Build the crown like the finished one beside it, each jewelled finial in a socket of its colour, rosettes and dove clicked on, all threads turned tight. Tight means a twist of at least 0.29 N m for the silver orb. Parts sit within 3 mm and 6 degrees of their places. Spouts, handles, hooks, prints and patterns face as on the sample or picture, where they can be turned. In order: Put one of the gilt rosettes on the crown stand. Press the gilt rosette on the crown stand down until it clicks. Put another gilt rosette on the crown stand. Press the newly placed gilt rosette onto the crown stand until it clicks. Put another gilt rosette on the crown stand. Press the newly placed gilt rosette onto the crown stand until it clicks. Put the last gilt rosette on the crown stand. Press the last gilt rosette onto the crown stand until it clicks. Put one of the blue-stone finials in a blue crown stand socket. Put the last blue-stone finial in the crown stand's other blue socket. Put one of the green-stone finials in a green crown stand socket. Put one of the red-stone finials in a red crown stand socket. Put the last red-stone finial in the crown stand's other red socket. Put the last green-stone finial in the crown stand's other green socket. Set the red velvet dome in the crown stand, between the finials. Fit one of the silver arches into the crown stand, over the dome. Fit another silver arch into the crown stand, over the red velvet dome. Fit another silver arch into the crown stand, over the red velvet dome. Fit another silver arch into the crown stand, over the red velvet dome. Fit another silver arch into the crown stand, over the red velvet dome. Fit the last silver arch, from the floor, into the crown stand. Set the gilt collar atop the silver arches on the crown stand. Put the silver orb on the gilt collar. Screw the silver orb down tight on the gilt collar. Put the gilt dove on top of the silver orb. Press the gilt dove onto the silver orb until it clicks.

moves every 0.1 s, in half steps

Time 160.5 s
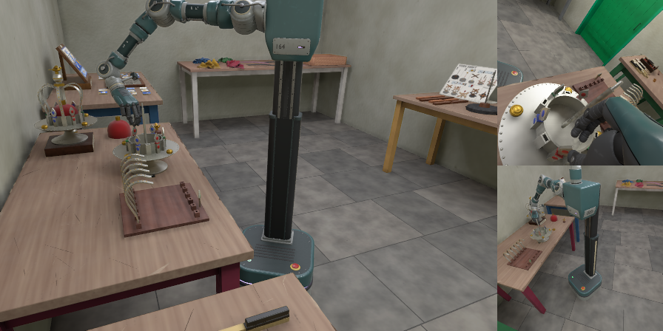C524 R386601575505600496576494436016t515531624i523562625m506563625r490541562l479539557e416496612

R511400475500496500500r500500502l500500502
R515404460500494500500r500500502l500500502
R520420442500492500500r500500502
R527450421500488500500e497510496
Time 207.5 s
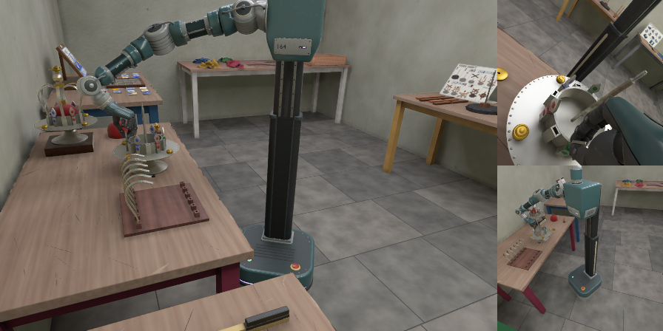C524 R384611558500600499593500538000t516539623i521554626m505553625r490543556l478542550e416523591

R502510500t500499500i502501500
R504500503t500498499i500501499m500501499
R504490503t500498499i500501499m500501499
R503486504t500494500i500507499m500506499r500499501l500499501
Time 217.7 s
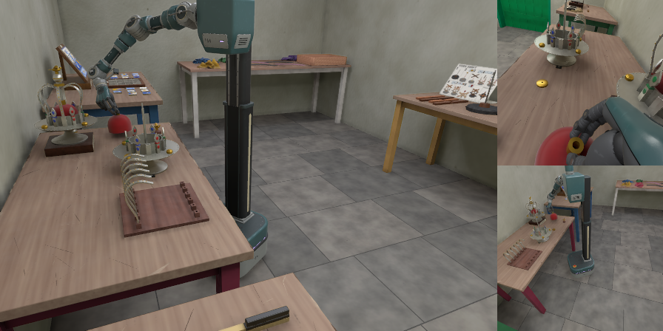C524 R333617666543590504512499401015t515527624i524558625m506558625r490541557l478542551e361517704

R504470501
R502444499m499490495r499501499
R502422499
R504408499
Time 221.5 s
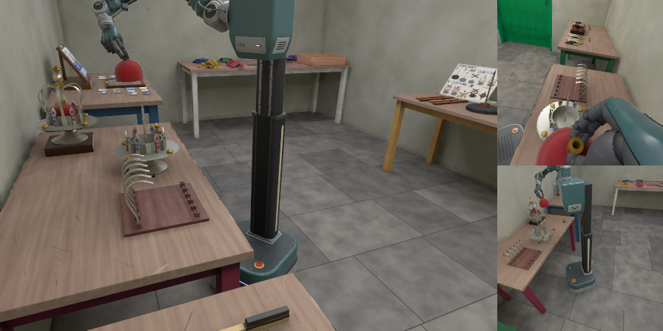C524 R373543615543590505513499401015t515528624i524558625m506558625r489542556l478542551e415466662

B522568501
B522568501
B522567501
B522566501
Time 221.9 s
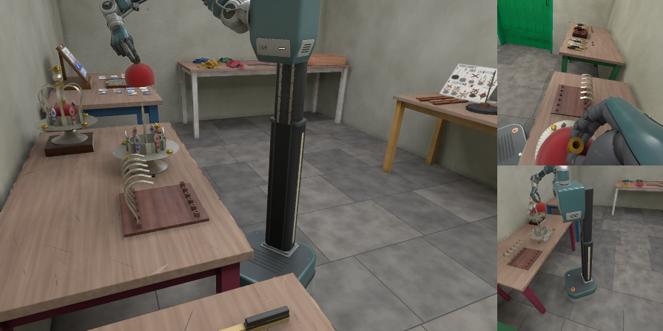C524 R392543590543590505513499401015t515528624i524558625m506558625r489542556l478542551e434466638

B522564501
B521562501
B519559501
B517555500
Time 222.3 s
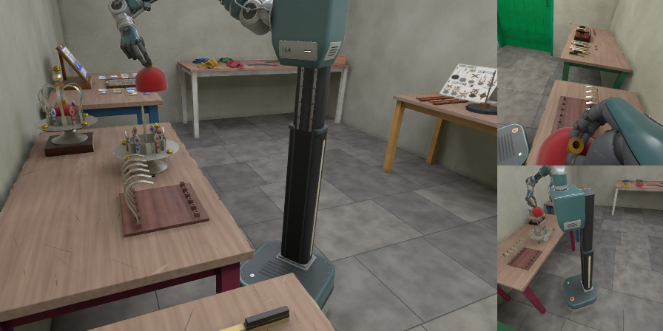C524 R410543566543590505513499401015t515528624i524558625m506558625r489542556l478542551e452467615

B516550500
B515545501
B513539501
B511534501
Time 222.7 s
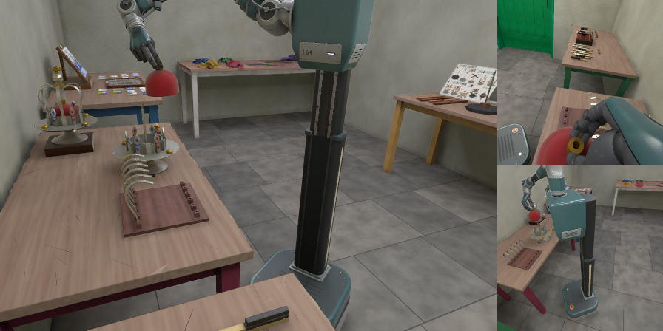C524 R423543550543590505514499401015t515528624i524558625m506558625r489542556l478542551e465467598

B510528500
B508522500
B505515500
B502508500
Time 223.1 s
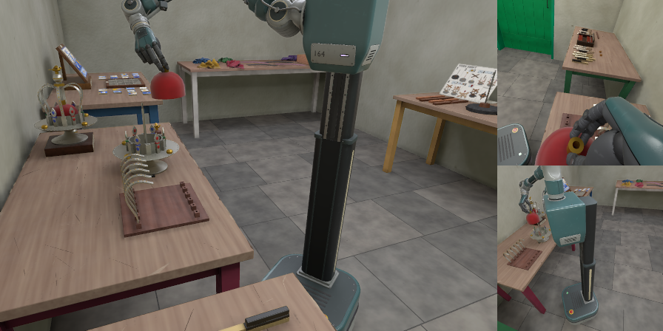C524 R430543542543590505514499401015t515528624i524558625m506558625r489542556l478542551e472467589

hold
hold
hold
hold
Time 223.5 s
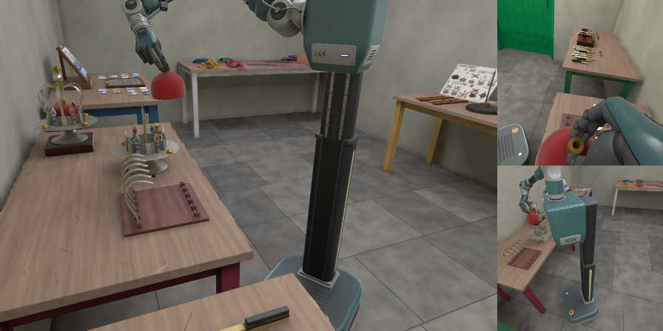C524 R430543542543590505514499401015t515528624i524558625m506558625r489542556l478542551e472467589

hold
R482496494500516502500
R455496493500534502500
R441498494500550502500
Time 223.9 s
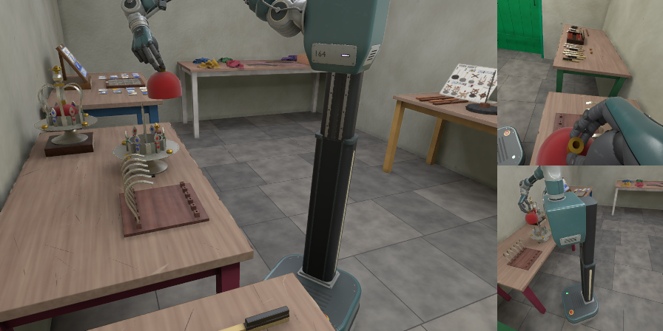C524 R427543540543590502505500400015t515528624i524558625m506558625r489542556l478542551e472467589

R437498495501560504500
R442496500501564504500
R450496506501568504500
R456500513501570506500
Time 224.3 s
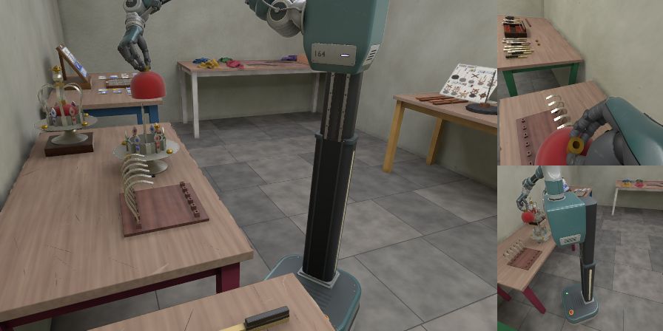C524 R413543539539591484462500408015t515528624i524558625m506558625r489542556l478542551e474464589

R462504522501572506500
R470508530503572503500
R476508537503570503500
R483508546503570503500
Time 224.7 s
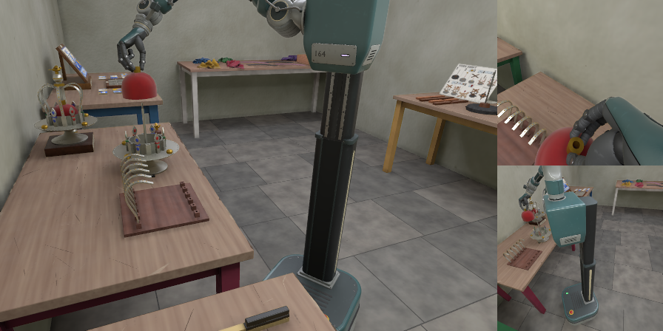C524 R403545545522592467416500446015t515528624i524558625m506558625r489542556l478542551e481457590

R489510552503568503500
R494514559505562503500
R499516560504556501500
R500516556502542500500
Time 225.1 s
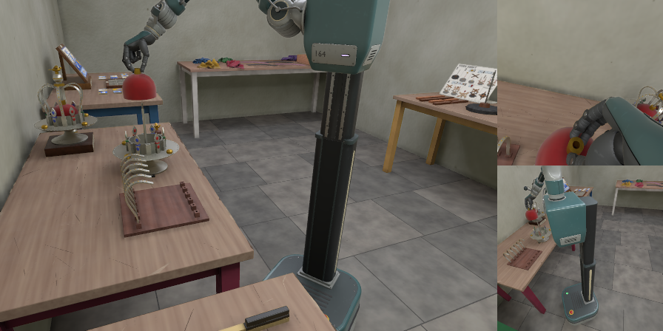C524 R401547556506593463401500486015t515528624i524558625m506558625r489542556l478542551e486451590

R502516547502530500500
R502514532502518501500
R502510518500508502500
R502506508500502500500
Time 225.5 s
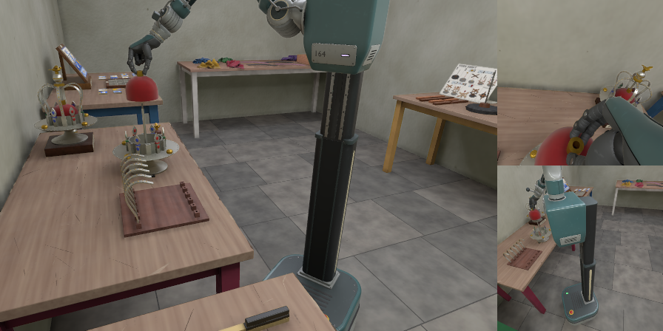C524 R400551566498593463400500506015t515528624i524558625m506558625r489542556l478542551e488452592

hold
R503498497
hold
hold
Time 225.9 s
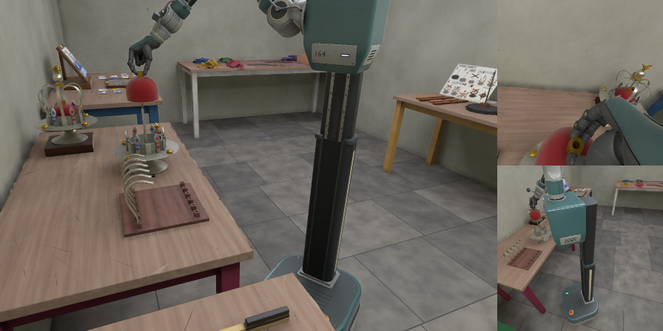C524 R400551566498593463400500506015t515528624i524558625m506558625r489542556l478542551e488452592

R501502498
R500506498
R500508498499500502500
R500508498
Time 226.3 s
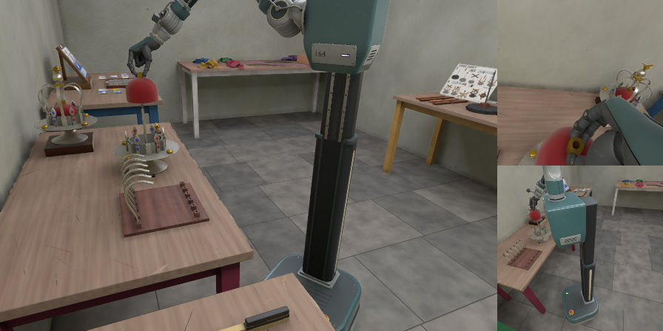C524 R400553566497593463400500506015t515528624i524558625m506558625r489542556l478542551e487453593

R500508498499500502500
R500508498t502522493m500489495r500501500
R501506498
R502504500
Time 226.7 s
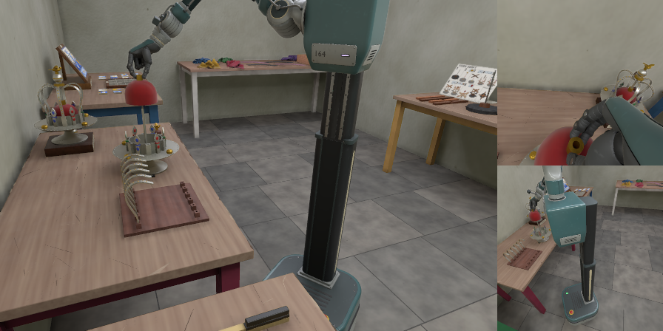C524 R399555565497593462400499506015t515528624i524558625m506558625r490543556l478542551e487455595

R504502499
R504502499
R501504498
R501504498
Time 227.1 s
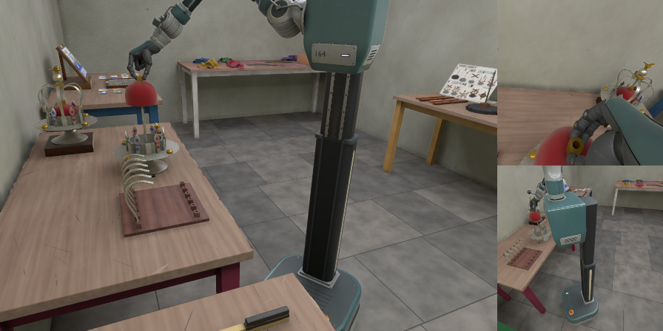C524 R399556565497593462400499506015t515528624i524558625m506558625r490543556l478542551e487456595

R502504500
R502504500
R502498500
hold
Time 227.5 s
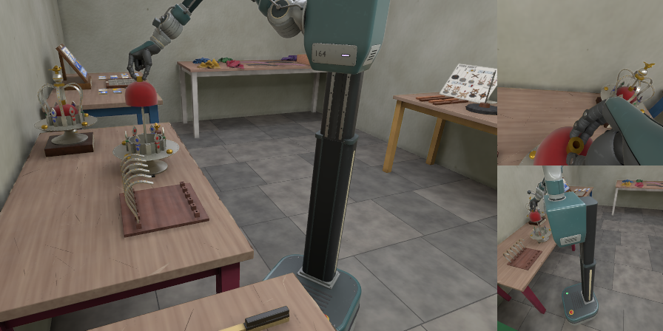C524 R399556565496593462400499506015t515528624i524558625m506558625r490543556l478542551e486456595

hold
hold
hold
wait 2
R501500498
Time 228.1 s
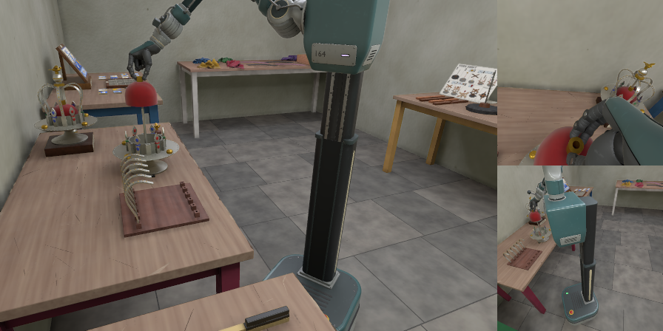C524 R399556565497593462400499506015t515528624i524558625m506558625r490543556l478542551e487456595

R501502496499500502500
R503502495
R506500499
hold
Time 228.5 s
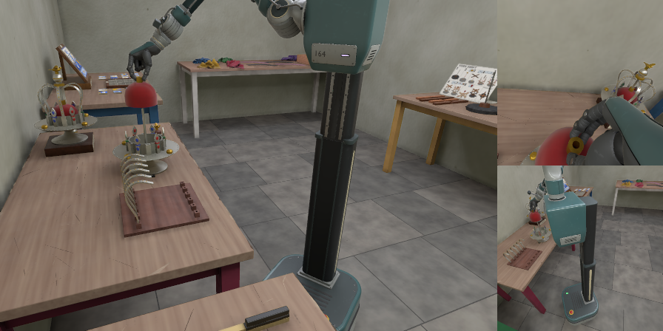C524 R399556565496592462400498506015t515528624i524558625m506558625r490543556l478542551e487457597

R502498501
R500500502
R500500500
R500500498
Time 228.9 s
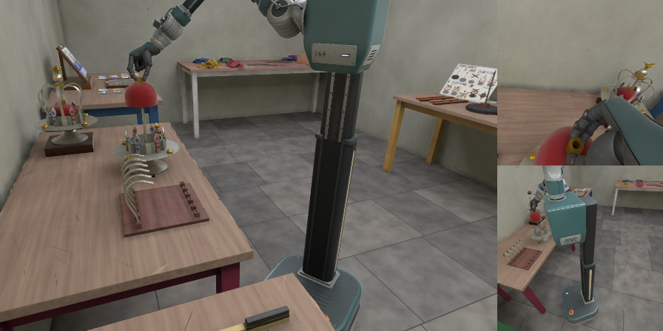C524 R399556565496592462400498506015t515528624i524558625m506558625r490543556l478542551e487458597

R499498496
R503498495
hold
hold
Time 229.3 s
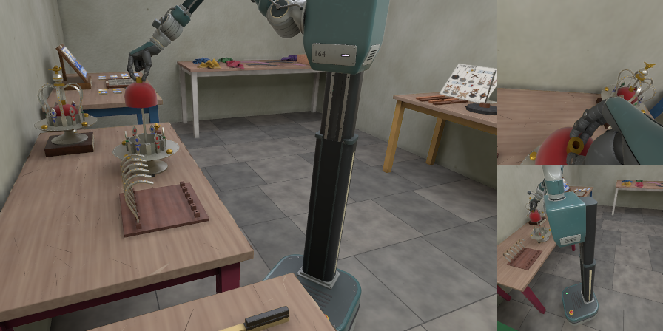C524 R399556565496592462400498506015t515528624i524558625m506558625r490543556l478542551e487458596

R504500499
R504504499
R502504500
R502504500
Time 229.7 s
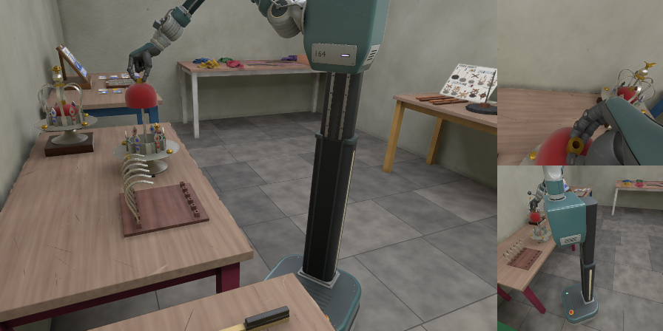C524 R399557565496592462400498506015t515528624i524558625m506558625r490543556l478542551e487458597

R502502500
hold
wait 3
R501500498
hold
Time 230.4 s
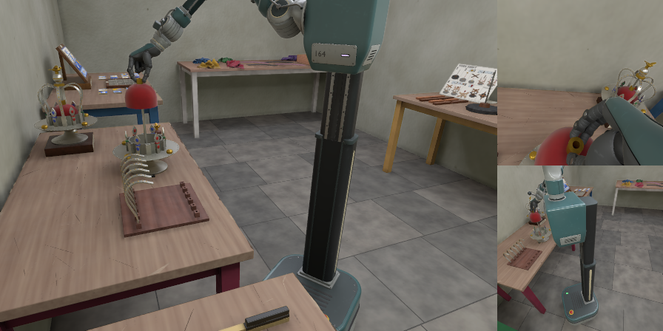C524 R399558565496592462400498506015t515528624i524558625m506558625r490543556l478542551e486459597

R501498498
R501498498
Rt503522493
hold
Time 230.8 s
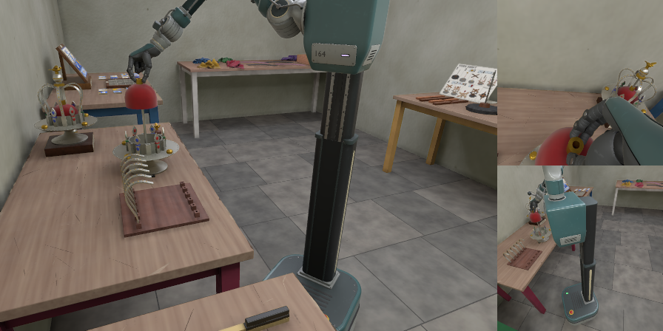C524 R399558565496592462400498506015t515528624i524558625m506558625r490543556l478542551e486459597

R500498498500500498500
R498500499501500496500
R496500499500500494500
R493502498499500494500
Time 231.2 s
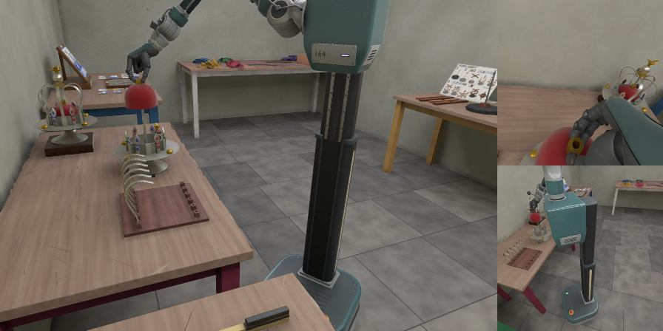C524 R398558565499592462400501506015t515528624i524558625m506558625r490543556l478542551e484458594

R491502498499500494500
R492502500500500492500
R491502498500500492500
R491502498500500494500
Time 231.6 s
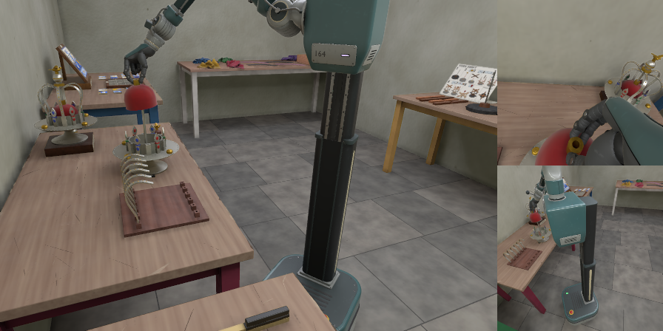C524 R396559565504592461400507506015t515528624i524558625m506558625r490543556l478542551e480457589

R492502500500500494500
R494502500
R498504499500500498500
R500508500
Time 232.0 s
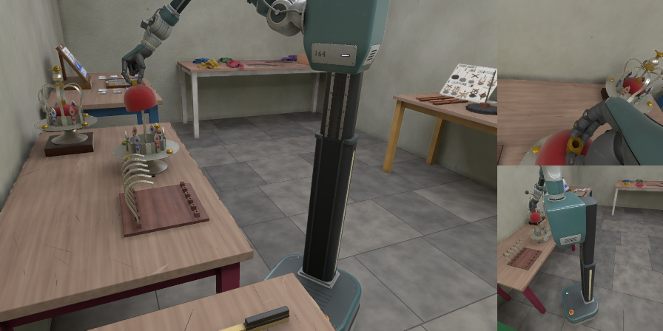C524 R394560565507592461401510506015t516528624i524558625m506558625r490543556l478542551e477457586

R502510500
R504510499
R506508499501500504500
R508506498500500506500
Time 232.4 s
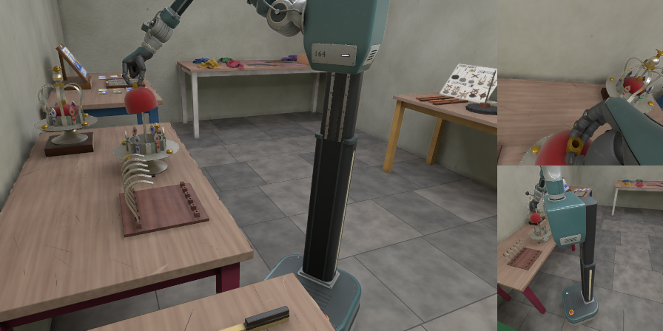C524 R395562565506592462401509506015t517528624i524559625m506557625r490543556l478542551e476458587

R512508499500500506500
R512508499500500506500
R512504499500500508500
R514502499500500508500t500522493i497489496
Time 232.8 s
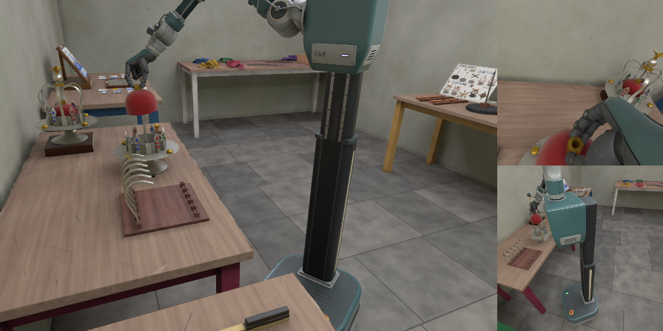C524 R397564565501592461400504506015t516528624i524558625m506558625r490543556l478542551e480461593

R514502499502500508500
R514504499502500508500
R512504499500500506500
R508506498499500504500
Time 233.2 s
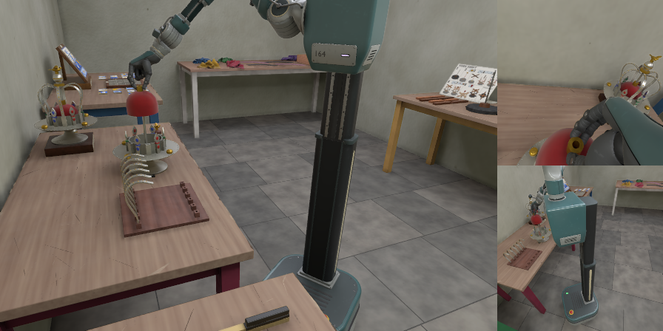C524 R399565565497592462400499506015t515528624i523559625m506558625r490543556l478542551e484464598

R506506499
hold
R503502497
R501500498
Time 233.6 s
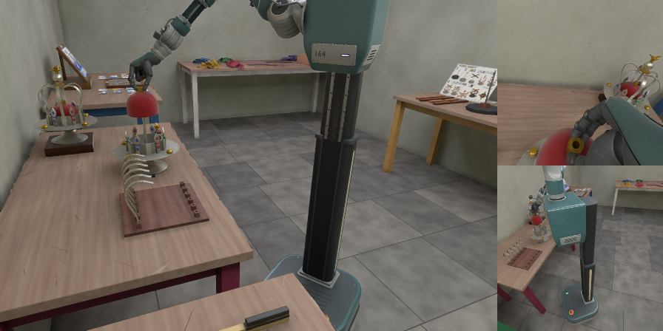C524 R399566565496592462400498506015t515528624i523559625m506558625r490543556l478542551e484465600

hold
hold
hold
R503516497
R503534497
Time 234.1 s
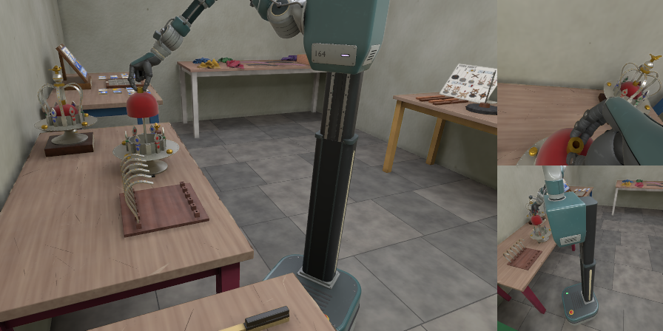C524 R399567565496592462400498506015t515528624i523559625m506558625r490543556l478542551e484466600

R502548500
R502556500
R503562497
R503562497
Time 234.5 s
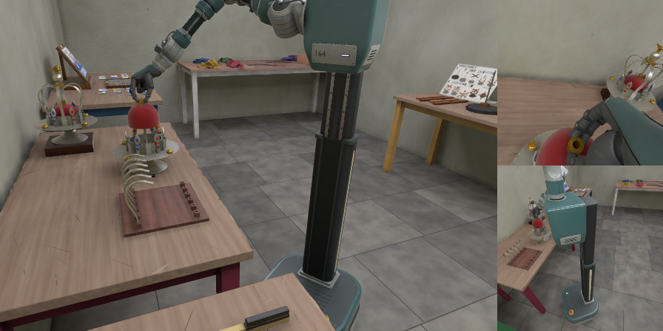C524 R399578565496592462400498506015t515528624i523558625m506558625r490543556l478542551e482477604

R503564497t501522493i499490497
R503564495
R503562495
R503560495
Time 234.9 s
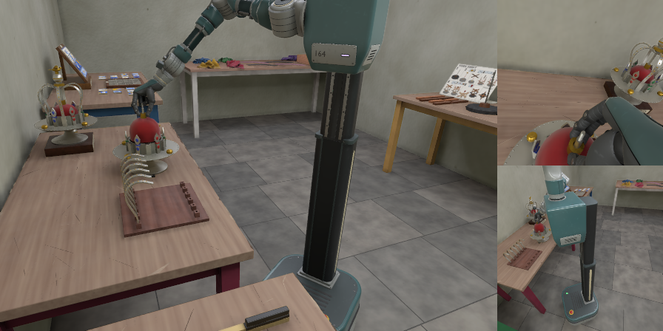C524 R399590565496592462400498506015t513528624i524558626m506558625r490543556l478542551e481491607

R503552495
R503542495
R503530495
R503522495
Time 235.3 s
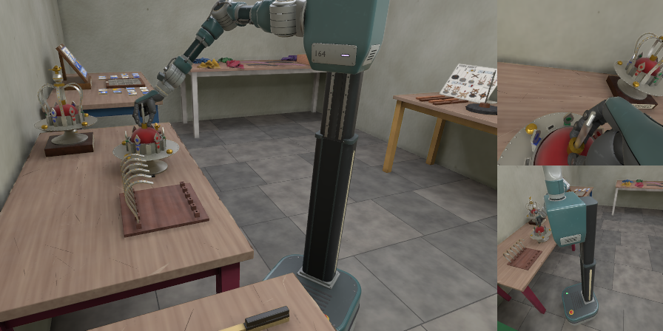C524 R399601565496592462400498506015t513528624i524558626m506559625r490543556l478542551e480500607

R503514495t504521493i498490496m499487493
R503508495
R503508495500500498500
hold
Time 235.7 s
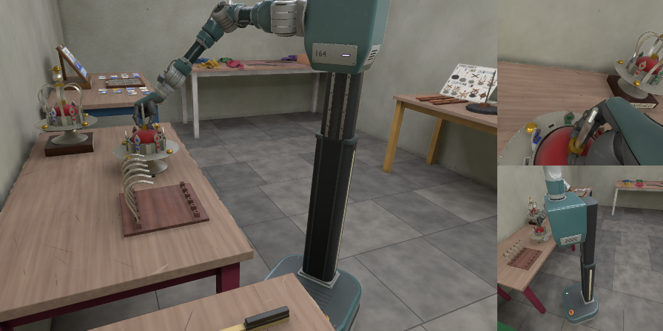C524 R399602565496592462400498506015t513528624i524557625m506558625r490543556l478542551e480501607

hold
Rt502511497i499495498m500494497
R503506495t500501500i500500501m500500501
R503504495t500499500i500501500m500501500
Rt500499500i500502500m500502500
R501502496t500499500i500502499m500503500
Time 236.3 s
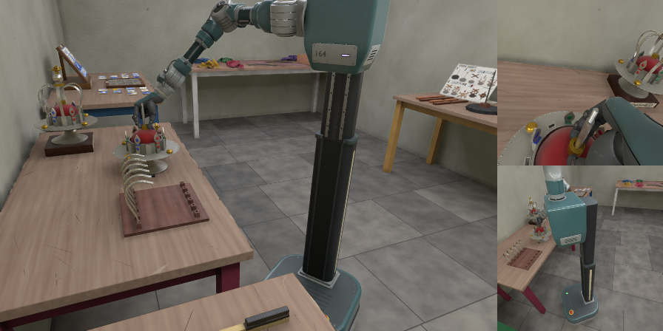C524 R398602565496592462400498506018t513526624i524559625m506559624r490543556l478542551e480501607

R501498498t500498500i500503500m500504501
R502494500t501492500i500512500m500513502r500498503l501498502
R502488501t502492500m500515501r500497504l500499503
R504474507t502497500m500510500r500498507l501498506
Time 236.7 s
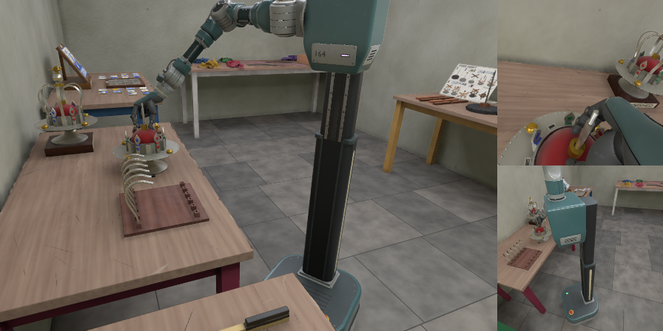C524 R398601565497592462400499506035t514519624i524569625m506570625r490541559l478540553e480500607

R505462513t501502500m500502500l500500504
R505452519r500500504l500500502
R504442517500500502500l500500502
R503434514r500500502
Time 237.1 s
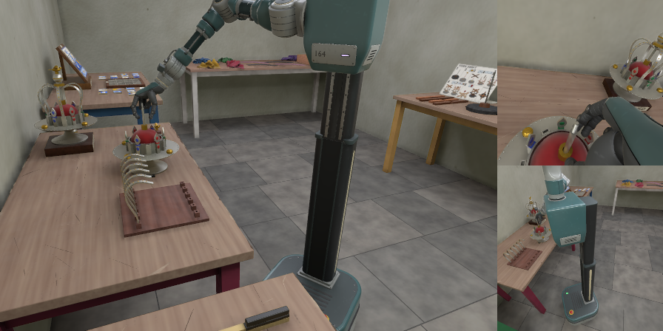C524 R399592569496592462400498506036t515521624i524571625m506573625r490540564l478540557e482490607

R504432507t500501500m501499500
R502444501l501500501
R501460498r500500501
R501480498
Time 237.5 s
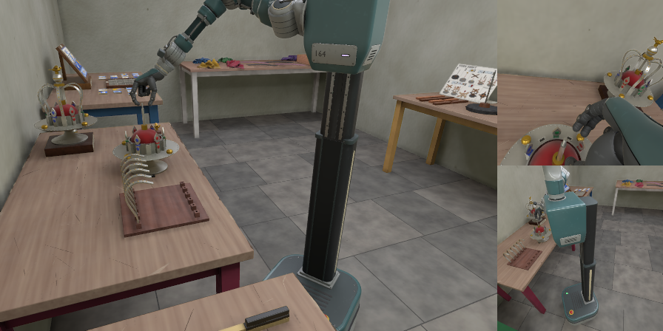C524 R400580570496592462400498506035t515522624i524571625m507572625r490540566l479540559e484479606

Rl500499501
hold
hold
hold
Rt500497501i499505501m499496498
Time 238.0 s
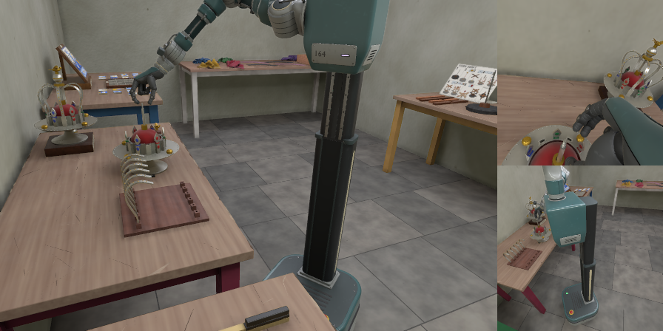C524 R399579570496592462400498506035t515522624i524572625m507572625r490540566l478539560e484478606

Rt500486502i497516502m498483487
Rt500475501i496525501m499474469
Rt501472498i495527497m500477460
Rt501479497i494518496m501490469
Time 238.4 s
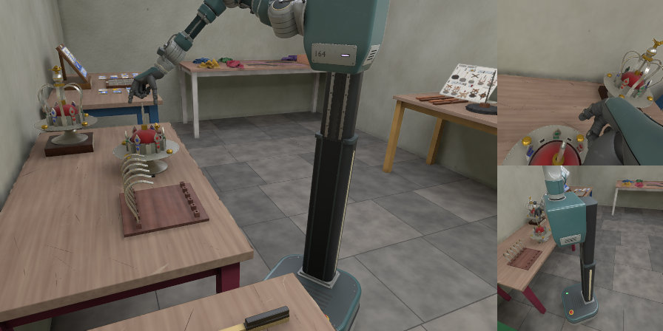C524 R399579570496592462400498506062t515495625i519600625m505543588r490540566l478539560e484478606

Rm501498481
Rt500496499
Rm500500495
Rm500500498
hold
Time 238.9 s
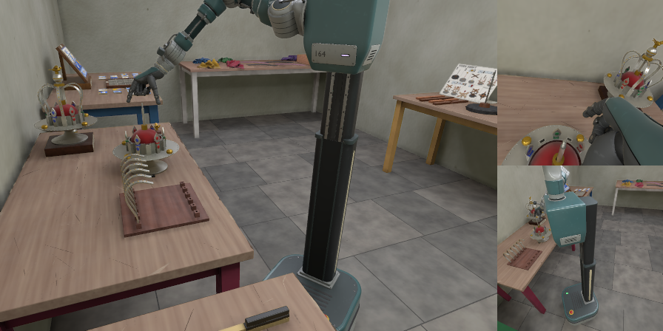C524 R399579570496592462400498506072t515488623i515606624m506543574r490540566l478539560e484479606

hold
R512482483502498500500t500505501i500489502
R524466463506498500500t500510502i500483502
R539466441513496501500t500513501i500484501
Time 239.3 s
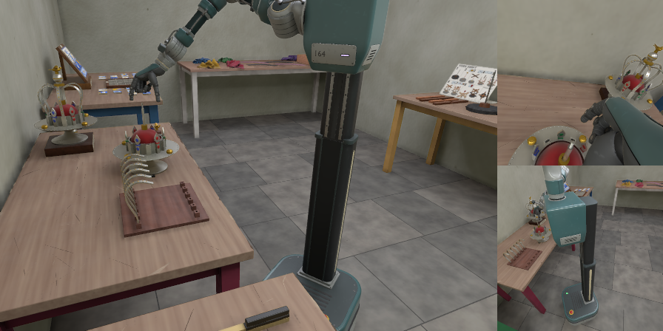C524 R403575565496594465400498505058t516495625i515592626m506543574r490540566l478539560e485474604

R548476422515494500500t500513500i500488500e488454468
R553494408519490501500t499510500i499488500
R555510397523488502500t499511500i499488500
R555520391528488503500t500512500i500488500
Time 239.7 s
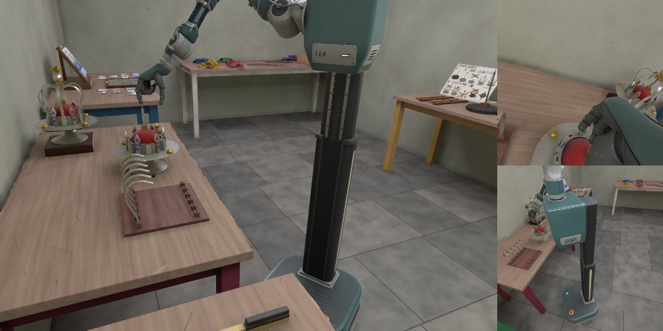C524 R414575545497598480400496497036t515509625i515577626m506543574r490540566l478539560e480466597

R555526389530488505500t500510500i500488500
R550528386530486505500t500509500i500488500
R543528386530486505500t500509500i500494500
R535528386529486507500t500510500i500495500
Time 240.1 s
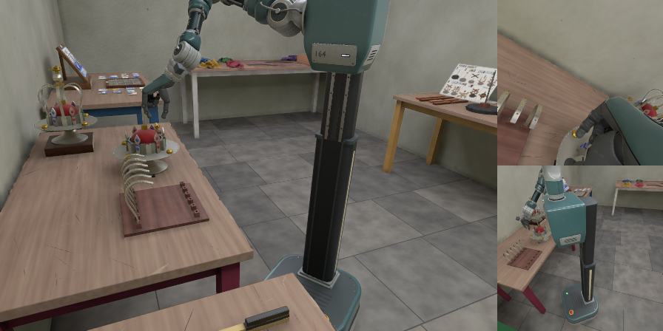C524 R423580524495600500401495488019t515520625i515566626m506543574r490540566l478539560e466476587

R529526385529486509500t500505500
R523526387529488509500t500504499i501492498m500500499r500500499l501501499
R517528386527488510500t500502500i500499500m500501500r501500500l501500500e475704434
R508530385528486512500t500503499i500498499r501500500e490684403
